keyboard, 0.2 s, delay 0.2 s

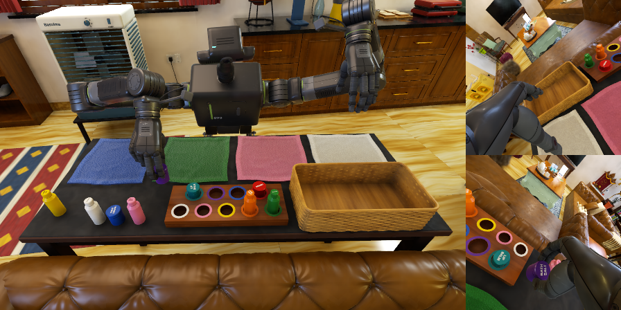R -204 442 482, 0 100 0, 4 0 -100, 32, tips 15 22 124, 24 69 125, 6 70 125, -10 42 56, -22 42 51. L 311 313 625, 0 100 0, -1 0 100, 96, tips 15 12 123, 21 -106 124, 4 -106 125, -13 -107 122, -28 -104 102. Base. Camera 572, -1 64 77, 100 2 0

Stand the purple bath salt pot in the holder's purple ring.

R> d41 x14
